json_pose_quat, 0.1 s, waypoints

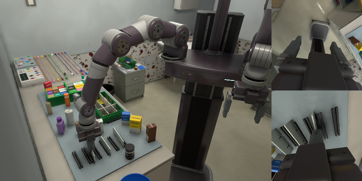R 432 -465 51, 0 1 -100, 68 -74 0, 2. L 336 100 299, 0 0 -100, 0 -100 0, 94. Base. Camera 977 -102 718, -83 -24 -50, -29 96 2
{"right": {"position": [0.432, -0.465, 0.051], "rotation": [0.003, -0.932, -0.363, -0.002], "gripper": 0.002}, "left": {"position": [0.336, 0.100, 0.299], "rotation": [0.001, -1.000, 0.000, 0.001], "gripper": 0.094}, "base": [0.000, 0.000, 0.000]}

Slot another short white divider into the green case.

{"right": {"position": [0.429, -0.464, 0.084], "rotation": [0.000, -0.933, -0.360, 0.002]}, "left": {"position": [0.335, 0.100, 0.299], "rotation": [0.001, -1.000, 0.000, 0.000]}}
